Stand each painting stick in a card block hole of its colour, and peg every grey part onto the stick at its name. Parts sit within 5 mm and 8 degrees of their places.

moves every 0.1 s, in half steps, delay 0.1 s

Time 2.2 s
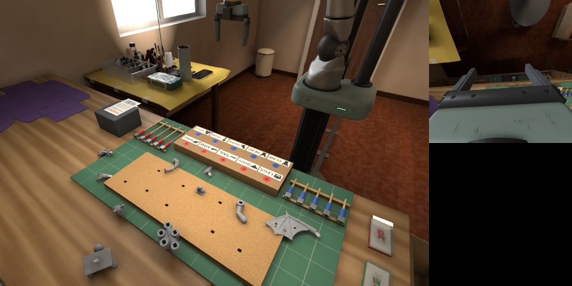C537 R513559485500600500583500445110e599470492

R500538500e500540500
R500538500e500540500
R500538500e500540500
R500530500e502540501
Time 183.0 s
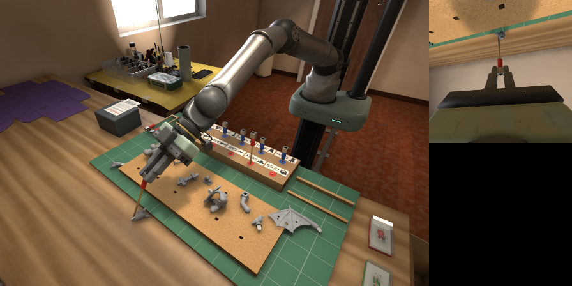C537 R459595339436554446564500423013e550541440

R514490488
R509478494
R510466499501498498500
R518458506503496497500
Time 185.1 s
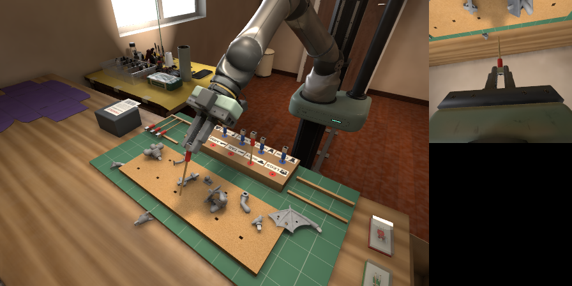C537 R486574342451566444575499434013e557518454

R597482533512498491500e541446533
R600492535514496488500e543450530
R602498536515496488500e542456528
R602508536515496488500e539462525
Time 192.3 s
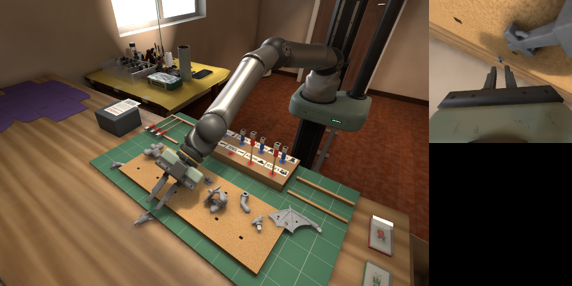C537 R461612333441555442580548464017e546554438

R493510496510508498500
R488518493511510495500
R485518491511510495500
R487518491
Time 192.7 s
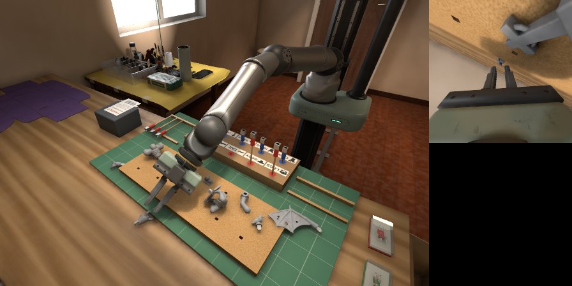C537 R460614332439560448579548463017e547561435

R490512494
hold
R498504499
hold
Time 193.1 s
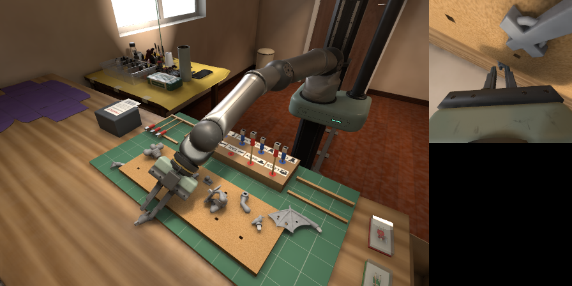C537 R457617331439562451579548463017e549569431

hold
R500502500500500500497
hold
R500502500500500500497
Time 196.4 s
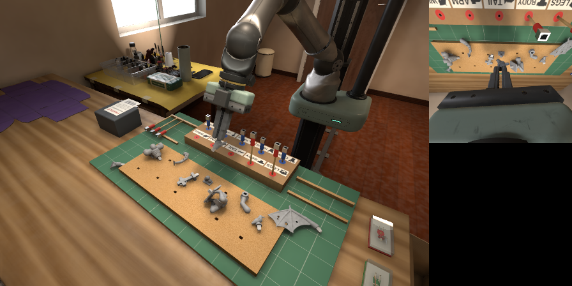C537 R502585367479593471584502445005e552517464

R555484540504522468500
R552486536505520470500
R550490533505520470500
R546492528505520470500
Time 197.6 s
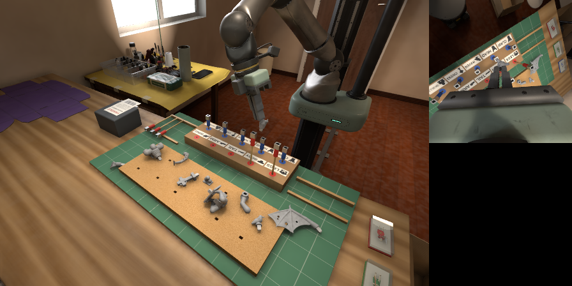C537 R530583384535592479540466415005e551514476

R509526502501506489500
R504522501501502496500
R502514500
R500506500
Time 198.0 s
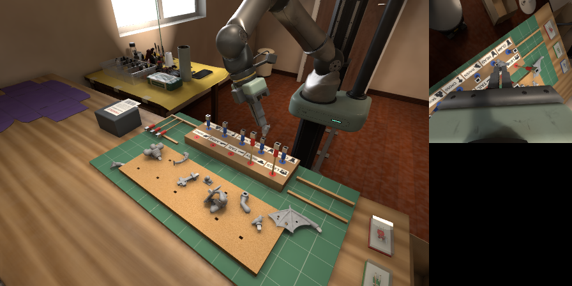C537 R532588385540589479534464413005e548517477

hold
hold
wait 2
R500504500500498502500
R500508500501496504500
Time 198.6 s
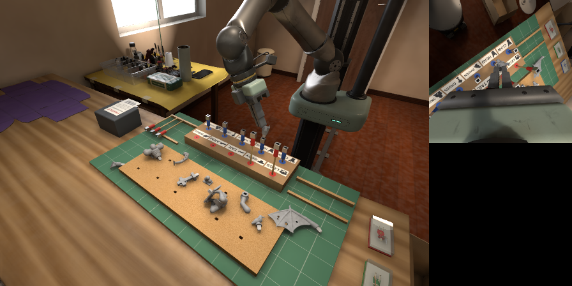C537 R532588385540589479535464414005e548517476

R500510500
R498512500
R498512500
R500512500
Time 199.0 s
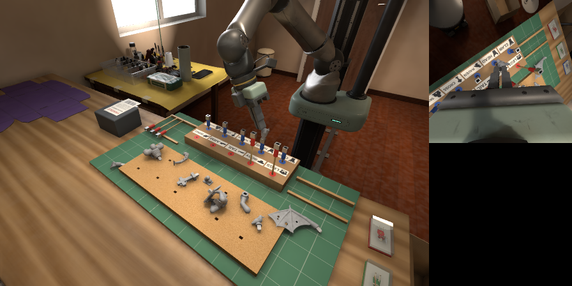C537 R532591385539590480537465414005e548517476

R500510500
R500508500
R500504500502500500500
R500502500
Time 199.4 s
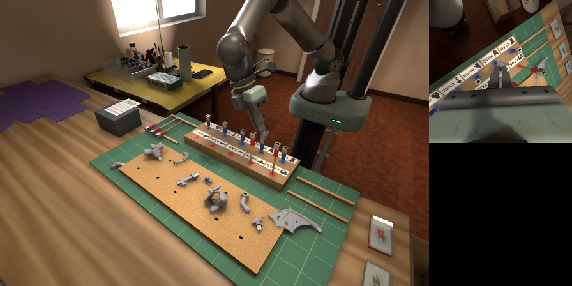C537 R532593385539590480537465414005e548518476

hold
hold
R502502500500500500510
hold
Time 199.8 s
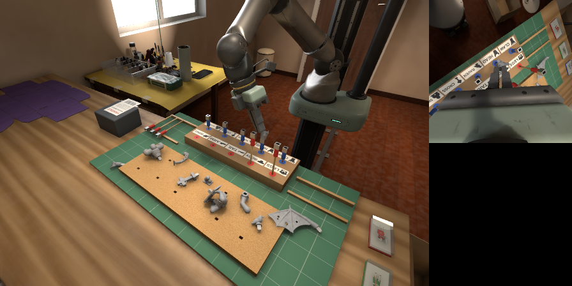C537 R532593385539590480536465414006e548518475

R500500500
hold
R500498500
R498494500
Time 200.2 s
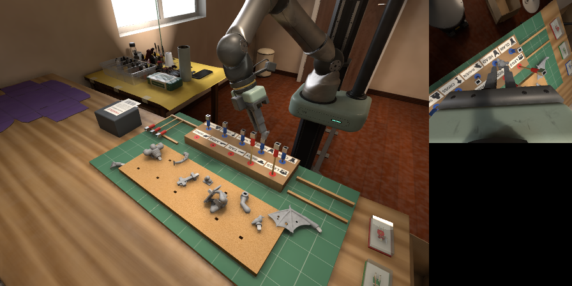C537 R532593385539590480536465414015e548518475

R494488501
R493482504
R491480504
R493484504
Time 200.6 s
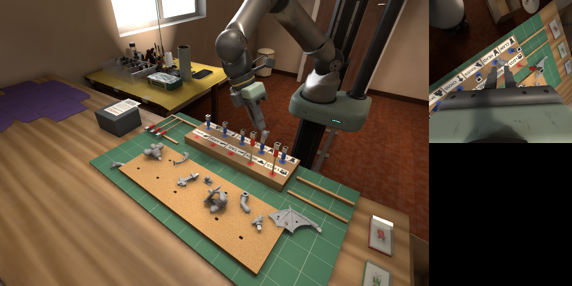C537 R531590385539590480536465414015e548518475

R495490503
hold
hold
hold
R484504504501498504509
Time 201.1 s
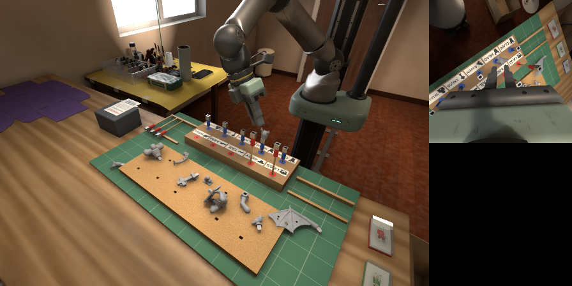C537 R530588386539590480536465414015e548517476

R465510509502494510500e491512496
R438518518504490517500e488518493
R416524525508486523500e488520486
R400526529509484527500e487522481
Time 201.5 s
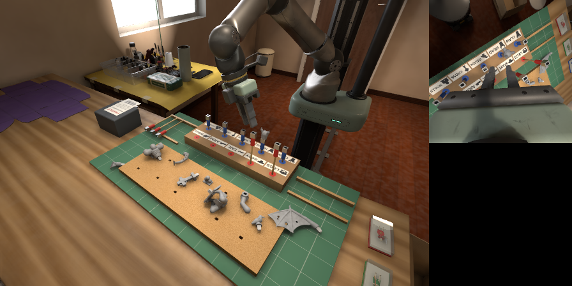C537 R522590388533593484543470415024e547519475

R396528530511482528500e486526479
R392530531511482528500
R392530531513480528500
R392528531513480528500
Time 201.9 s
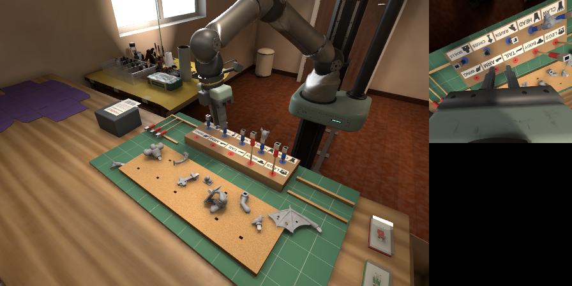C537 R500596395516599494558486420024e544525470

R394528529513482528500
R392528531515482527500
R392526531517482527500
R394526531517482527500
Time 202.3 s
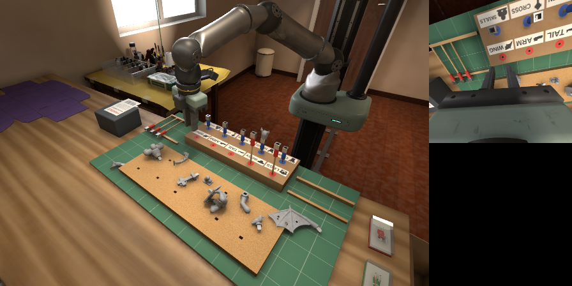C537 R476602402496600506570507429024e541534464

R398528528517482525500
R413530524513484519500
R435530519510488514500
R462522514506494509500
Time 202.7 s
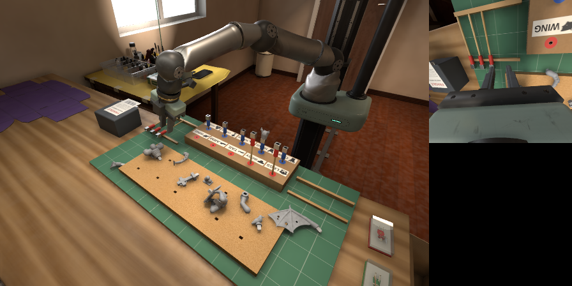C537 R455608409478596516575527440024e538547457

R484516504
R494506501
hold
hold
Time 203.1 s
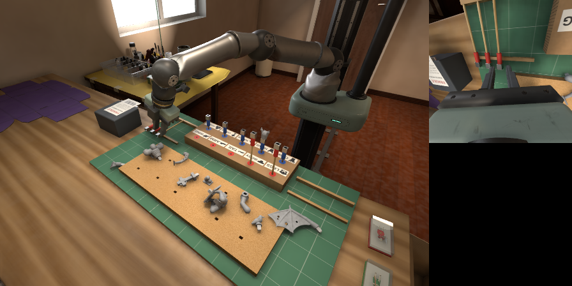C537 R450612410474595518576531443024e537552455

hold
R498508500499500502500
R497514503
R495520505e492510510
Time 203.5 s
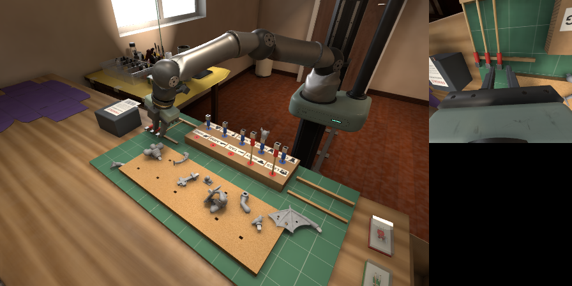C537 R449613411473595518576532443024e537551455

R495524503
R495522503
R496512501
hold
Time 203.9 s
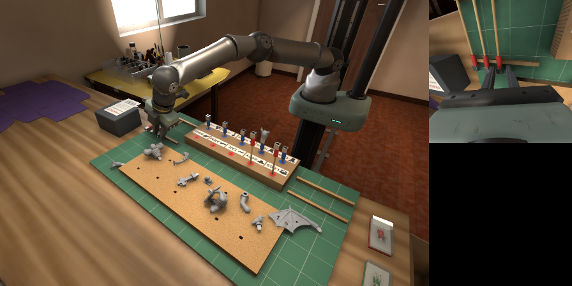C537 R448617411473595518576532443024e535554456

hold
hold
R500500502500500500476
hold
hold
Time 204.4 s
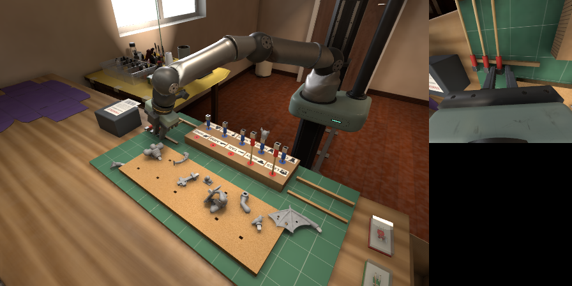C537 R448618412473595518576532443012e535554456

hold
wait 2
R500494500
R500484500498500500500
R503468497496498501500
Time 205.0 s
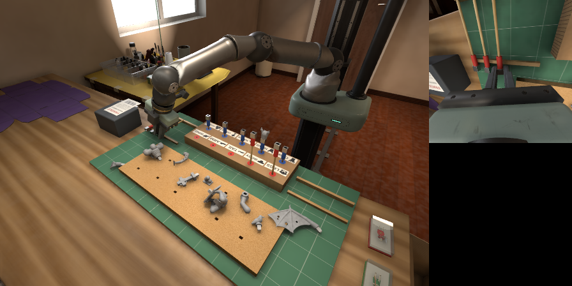C537 R448617412473595517576532443013e535554457

R509450494494498501500
R519436487487496505500
R531426482478494510500
R540424480472492511500
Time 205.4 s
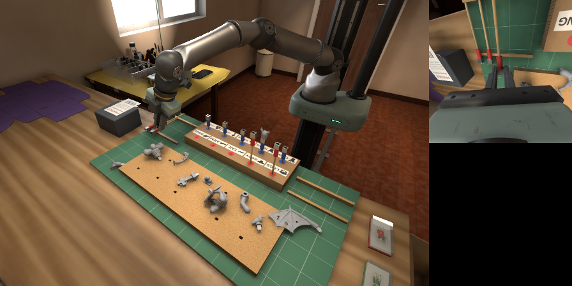C537 R451605410469595509576530442013e537544461

R544430477469490510500
R545436474468490510500e530422571
R545440474468490510500e531434566
R545446474468490512500e536440559
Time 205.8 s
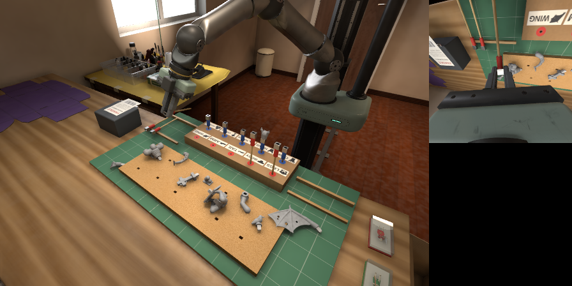C537 R461590404461591485577524441013e544523476

R547452474468490512500
R547456476468490510500
R546460476468490510500
R544464477468490512500
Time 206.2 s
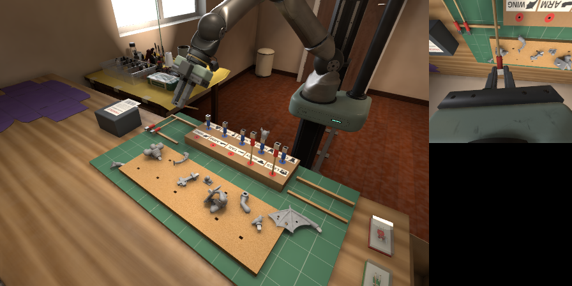C537 R471579399455580461580517442013e552511488

R546466476468490512500
R546472476469490510500
R546476476469490510500
R547480474468488512500
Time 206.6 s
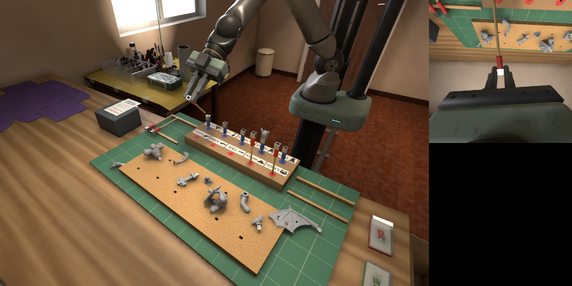C537 R481572393452564440583510445013e560503495

R549482475468488512500
R548488478468490510500
R548494478468490510500
R548496478468490510500
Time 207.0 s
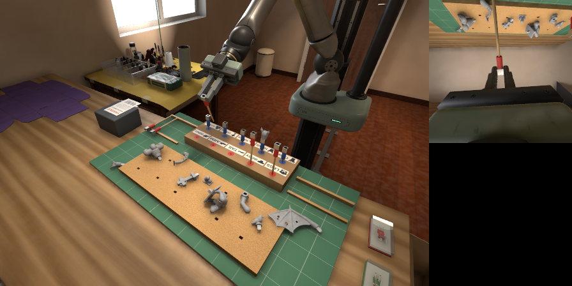C537 R492569388453543423586505450013e566499496

R548500478468488512500e499500482
R548506479468488512500
R548514479468490510500
R545520482469490510500
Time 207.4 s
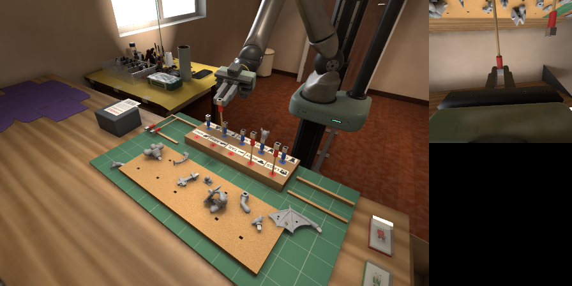C537 R502570383457519412590502457013e567498492

R539528484473492509500
R528532489481494507500
R517530494489496505500
R508522498
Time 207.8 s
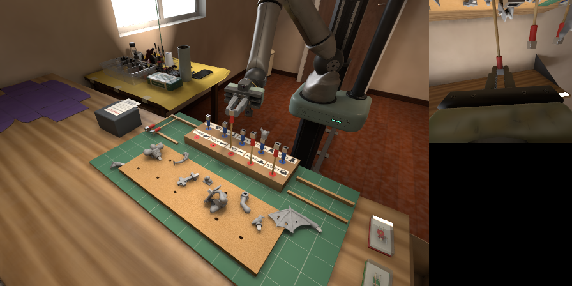C537 R510576380461501408592500461013e557506489

R502514500
R500506500
R500502500
hold
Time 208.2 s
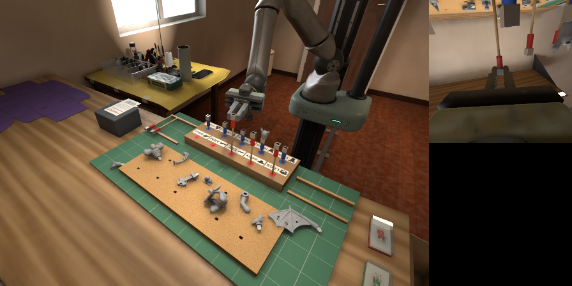C537 R510579380462500408592500462013e553509489

hold
R500500500498504500500
R498498500496510501500
R498500500497514503500
R498502500499516502500
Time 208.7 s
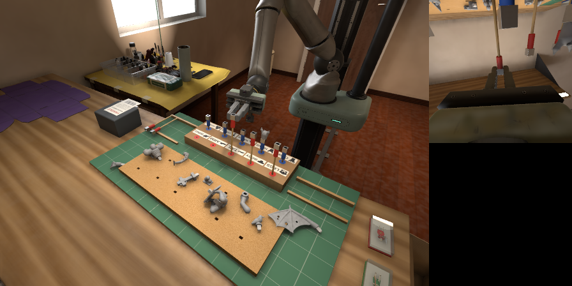C537 R510579380457498410590500457013e553509488

R500506500500514500500
R500510500500510500500
R498512500500508500500
R500512500500508500500
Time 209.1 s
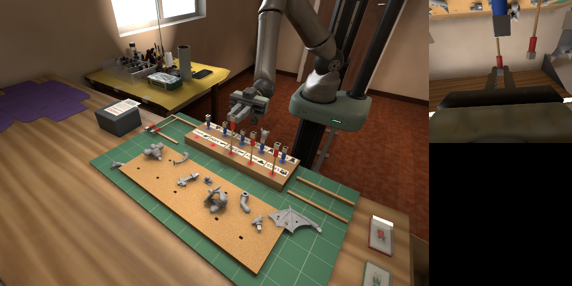C537 R510580380449498414586500449013e554509484

R502512500500506500500
R500512500500506500500
R498512500500506498500
R500510500500506500500
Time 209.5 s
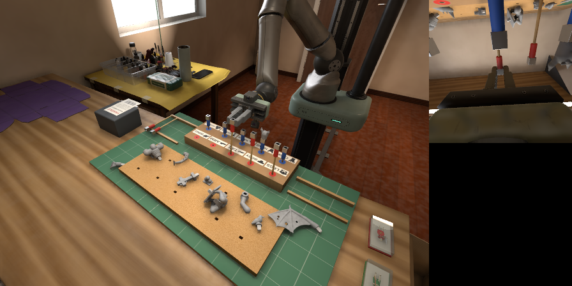C537 R510583380445498417583500445013e553511482

R500510500500508500500
R500512500500508500500
R500512500500506500500
R502510500502504501500
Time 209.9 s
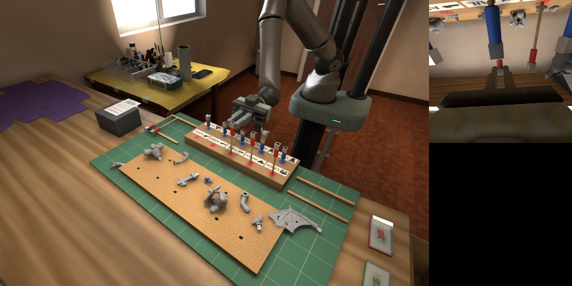C537 R510585380440498420580500440013e552512479

R505508497505502505500
R503506497
R502504500500500502500
hold
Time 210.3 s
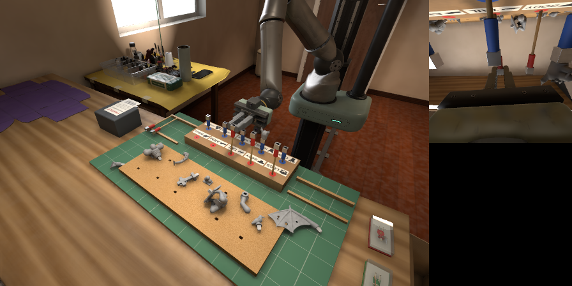C537 R511587380439498421579503439013e552513477

hold
R500500500502500500512
hold
hold
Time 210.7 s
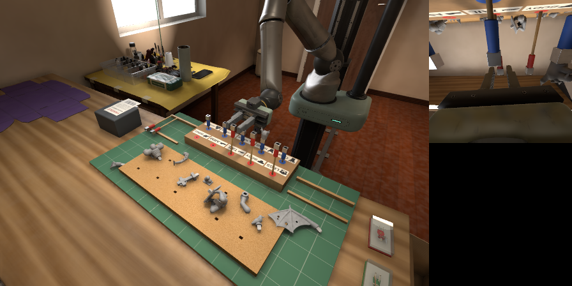C537 R511587380439499421579504439025e551513477

R502500501
R506500507
R510500516
R517500525e501496514
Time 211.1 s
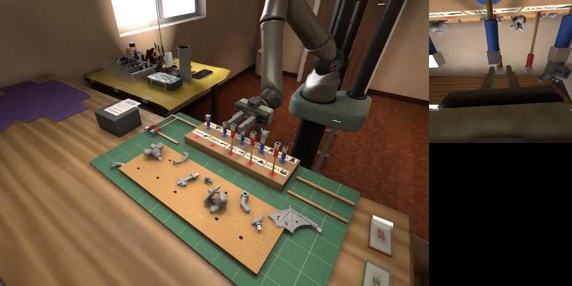C537 R512587381439499421579504439025e552513477

R519500524
R513500519
R509500510
hold
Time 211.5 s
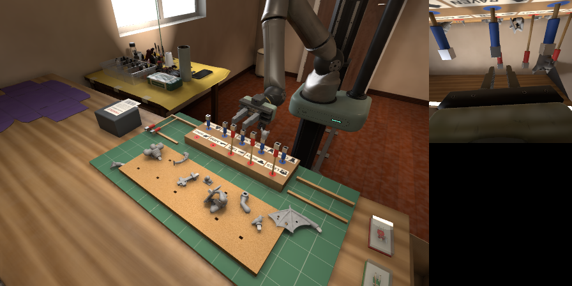C537 R515587386439499421579504439025e553511480

hold
R498498499500500500504
R491488498502496501500
R483476498506492500500
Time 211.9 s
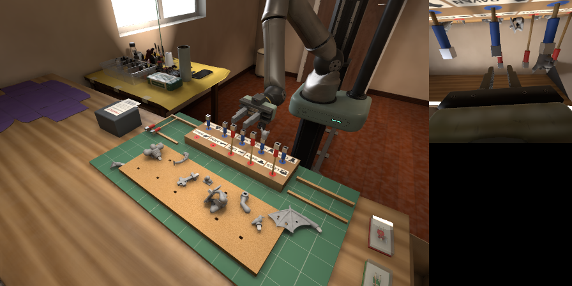C537 R515587386440499420580504440029e553511480

R467462498514488499500
R453454495522484498500
R446460497530484497500
R444472500534488496500
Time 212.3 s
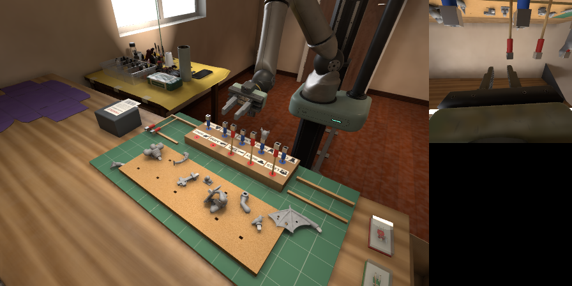C537 R507578385448510415585511449029e560503486

R445484502536492495500
R447494501537496493500
R447504503537500491500
R450510505537504491500
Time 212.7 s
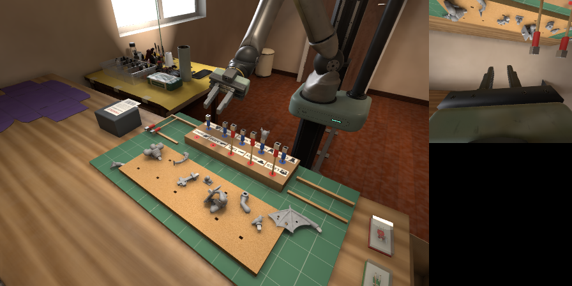C537 R495575385453535419588519457029e565499490

R446518507537508491500
R450524505535510491500
R450532506532514490500
R452538506532516490500
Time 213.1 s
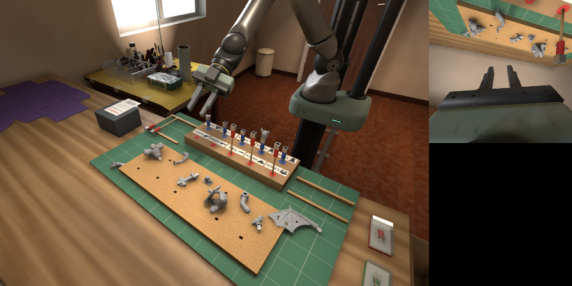C537 R483580387452558434587524458029e561502489

R452542506532518490500
R454546507531522492500
R456546507528524495500
R458548506526526497500
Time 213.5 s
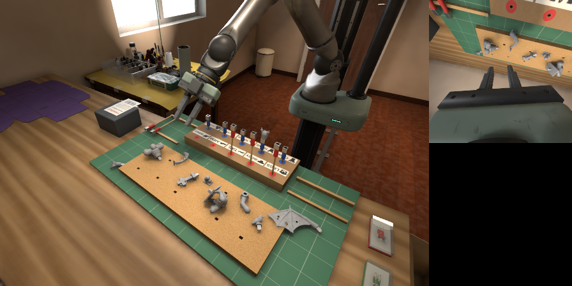C537 R473589388449575457583528451029e558507477

R457554509525528500500
R461556508522528505500
R467552506518524506500
R472546503514518505500
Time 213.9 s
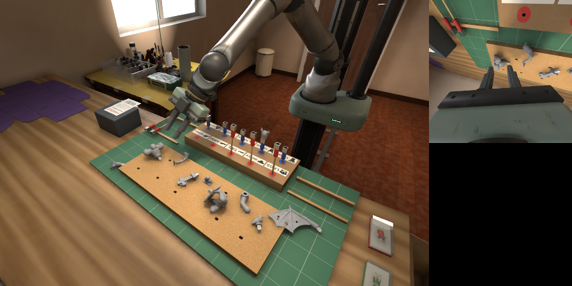C537 R464601390443580482571538441029e556515461

R478534502507510504500
R487520499
hold
R498502500500500500500
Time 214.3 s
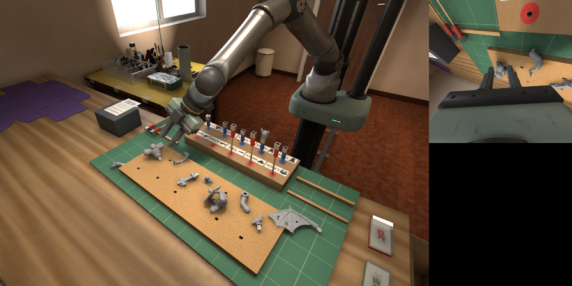C537 R460607390440579490567543439029e554522453

hold
hold
R496504499
R491512498498498500500
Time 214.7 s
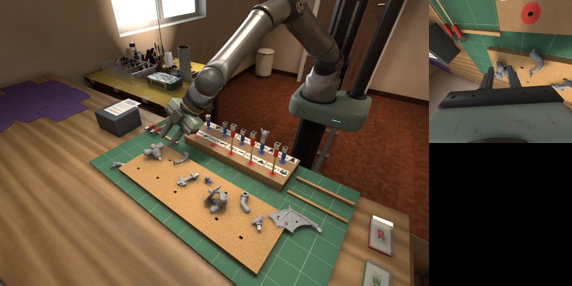C537 R459607390440579490567543439029e554522453

R485520498
R483524498499500502500
R487520497
R491510498
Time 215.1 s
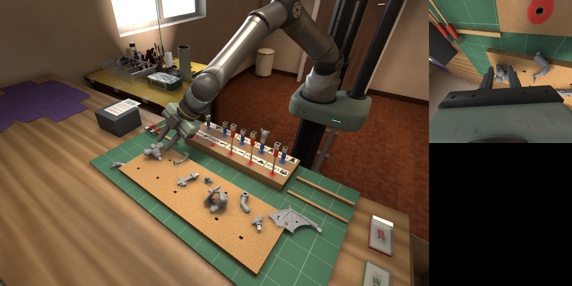C537 R456611390439579489567543439029e552525452

R496504499
hold
hold
R500500500500500500494
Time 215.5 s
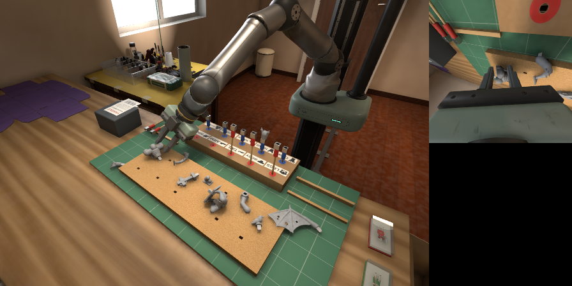C537 R455612390439578488567543439029e551527451

hold
R500500500500500500494
hold
R500500500500500500494
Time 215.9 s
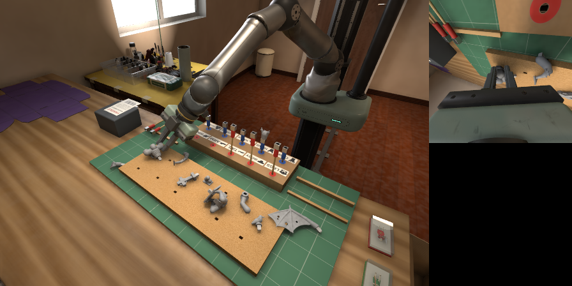C537 R455612390439578488567543439017e551527451

hold
R500500500500500500494
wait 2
R500494500
R502484500
R504470499500496500500
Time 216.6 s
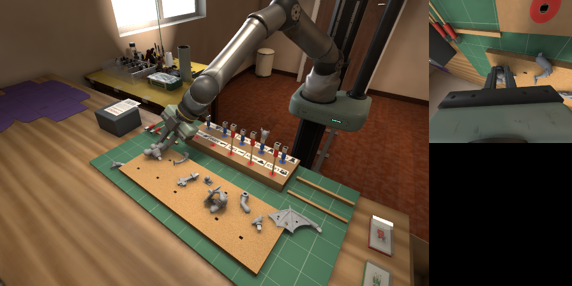C537 R455612390439578489567543439016e551527451

R508462498500490502500
R516464496501482504500
R523470494501474506500
R529478493502468508500e512468532
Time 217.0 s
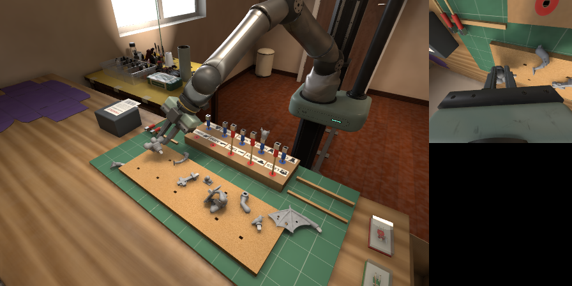C537 R457605389439578484570544444016e553522455

R531480492502466510500e512468532
R533480492503466512500e513468528
R534480489503464512500e515470527
R534482489501464512500
